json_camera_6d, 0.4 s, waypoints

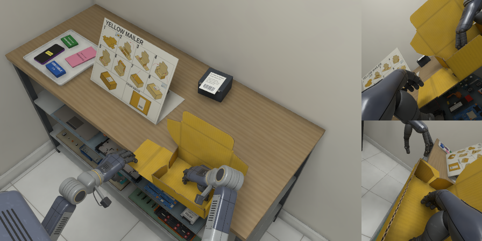R 55 249 1246, -1 62 78, -71 -56 44, 83, tips 14 -2 125, 21 96 125, 4 97 125, -12 96 122, -27 97 106. L -194 179 1272, 35 21 91, -55 84 2, 64, tips 15 -6 125, 21 -85 125, 4 -86 125, -13 -88 122, -27 -89 109. Base. Camera 2011, 0 -63 -78
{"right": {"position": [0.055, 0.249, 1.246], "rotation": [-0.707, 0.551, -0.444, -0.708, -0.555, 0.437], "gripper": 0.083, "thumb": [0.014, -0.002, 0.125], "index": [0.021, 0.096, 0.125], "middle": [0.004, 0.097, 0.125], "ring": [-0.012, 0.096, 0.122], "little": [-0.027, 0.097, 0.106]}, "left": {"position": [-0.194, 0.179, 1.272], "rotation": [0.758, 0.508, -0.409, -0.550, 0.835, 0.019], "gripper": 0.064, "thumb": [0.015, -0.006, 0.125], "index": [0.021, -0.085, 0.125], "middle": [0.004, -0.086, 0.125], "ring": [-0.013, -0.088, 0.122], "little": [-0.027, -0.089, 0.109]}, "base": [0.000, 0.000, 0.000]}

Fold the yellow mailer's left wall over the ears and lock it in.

{"right": {"position": [0.055, 0.259, 1.255], "rotation": [-0.711, 0.540, -0.451, -0.703, -0.553, 0.447], "gripper": 0.082, "thumb": [0.016, 0.001, 0.125], "index": [0.021, 0.097, 0.126], "middle": [0.003, 0.100, 0.127], "ring": [-0.012, 0.096, 0.122], "little": [-0.027, 0.097, 0.106]}, "left": {"position": [-0.246, 0.227, 1.317], "rotation": [0.757, 0.506, -0.413, -0.448, 0.862, 0.236], "gripper": 0.064, "thumb": [0.015, -0.007, 0.125], "index": [0.021, -0.086, 0.125], "middle": [0.004, -0.086, 0.125], "ring": [-0.013, -0.087, 0.122], "little": [-0.027, -0.090, 0.109]}, "base": [0.000, 0.000, 0.000]}
